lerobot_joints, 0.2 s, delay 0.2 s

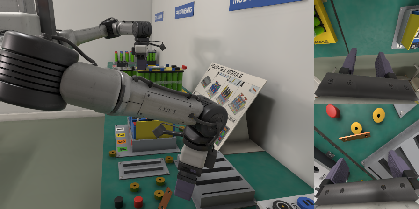R joints 97 62 -117 85 102 -75 -133, 519 -457 818, -13 7 -99, 47 88 0, 94. L joints 106 47 -98 116 102 -89 56, 461 199 990, 0 0 -100, -20 -98 0, 46. Torso joints 229. Base. Camera 369 -904 1164, 15 94 -32, 99 -15 2
{"right_j1.pos": 97.3, "right_j2.pos": 61.6, "right_j3.pos": -117.4, "right_j4.pos": 84.6, "right_j5.pos": 102.4, "right_j6.pos": -75.1, "right_j7.pos": -133.1, "right_grip.pos": 100, "left_j1.pos": 106.5, "left_j2.pos": 47.3, "left_j3.pos": -98.0, "left_j4.pos": 115.7, "left_j5.pos": 101.7, "left_j6.pos": -88.9, "left_j7.pos": 55.9, "left_grip.pos": 49, "t1.pos": 229.2, "forward.pos": 0.0, "left.pos": 0.0, "turn_left.pos": 0.0}

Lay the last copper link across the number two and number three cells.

{"right_j1.pos": 97.3, "right_j2.pos": 60.7, "right_j3.pos": -117.1, "right_j4.pos": 83.3, "right_j5.pos": 102.9, "right_j6.pos": -75.2, "right_j7.pos": -133.5, "right_grip.pos": 100, "left_j1.pos": 106.6, "left_j2.pos": 47.0, "left_j3.pos": -97.9, "left_j4.pos": 114.6, "left_j5.pos": 101.6, "left_j6.pos": -89.1, "left_j7.pos": 55.0, "left_grip.pos": 49, "t1.pos": 229.2, "forward.pos": -44.3, "left.pos": -1.5, "turn_left.pos": 0.0}
